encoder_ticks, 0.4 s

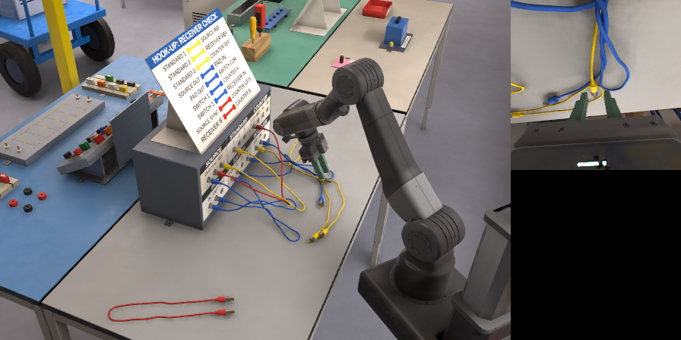R joints -14 51 76 -11 79 161, 549 12 39, -36 -27 -89, 60 -80 0, 30. Torso joints 451. Camera -656 863 1136, 72 -36 -60, -44 -90 0
1892,2625,2907,1928,2944,3882,30,451

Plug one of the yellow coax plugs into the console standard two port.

1895,2640,2916,1931,2914,3883,27,452
